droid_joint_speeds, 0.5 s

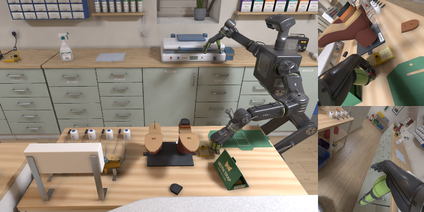R joints 118 47 -79 117 -94 97 -111, 427 -158 322, 0 0 -100, 100 0 0, 96, tips 15 -12 123, 21 106 124, 4 106 125, -13 107 122, -28 104 102. L joints 59 73 -64 65 81 -46 5, 526 598 25, 0 0 -100, -97 -23 0, 3, tips 14 -39 125, 21 -58 126, 3 -56 126, -13 -50 121, -28 -52 110. Torso joints 350. Base. Camera 809 1493 789, 1 -87 -49, -100 -1 0

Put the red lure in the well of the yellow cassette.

[0.00, 0.00, 0.00, 0.00, 0.00, 0.00, 0.00, 0.00, 0.000, 0.000, 0.000, 0.000, 0.000, 0.000, 0.000, 0.000, 0.000, 0.000, 0.000, 0.000, 0.000, 0.000, 0.000, 0.16, -0.11, 0.05, -0.06, -0.11, -0.19, 0.03, 1.00, 0.000, -0.004, -0.001, -0.002, 0.002, 0.000, 0.001, 0.002, -0.001, 0.000, 0.000, 0.000, 0.000, 0.000, 0.000, 0.000, 0.000, 0.000, 0.000]
